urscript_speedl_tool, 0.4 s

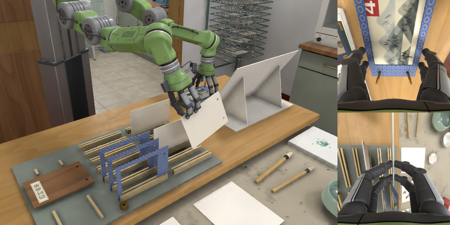R 77 454 819, 41 91 -8, 56 -32 -76, 0, tips 18 -7 146, 18 6 146, -18 5 146, -18 -8 146. L 185 604 1306, -1 100 0, -60 -1 80, 126, tips 19 71 147, 18 -71 148, -18 -71 147, -18 71 148. Base. Camera 651, 1 49 87, 100 -2 0

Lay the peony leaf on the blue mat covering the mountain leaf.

speedl(in_tool([0.149, -0.081, -0.064, 0.24, 0.62, 0.08]), a=5) # right
rq_move(255) # right
set_thumb([0.000, 0.000, 0.000]) # right
set_index([0.000, 0.000, 0.000]) # right
set_middle([0.000, 0.000, 0.000]) # right
set_ring([0.000, 0.000, 0.000]) # right
speedl(in_tool([0.037, 0.071, -0.084, 0.58, -0.20, 0.32]), a=5) # left
rq_move(0) # left
set_thumb([0.000, 0.003, -0.001]) # left
set_index([0.000, -0.005, -0.003]) # left
set_middle([0.000, -0.006, -0.002]) # left
set_ring([0.000, 0.003, 0.000]) # left
set_base([0.000, 0.000, 0.000])
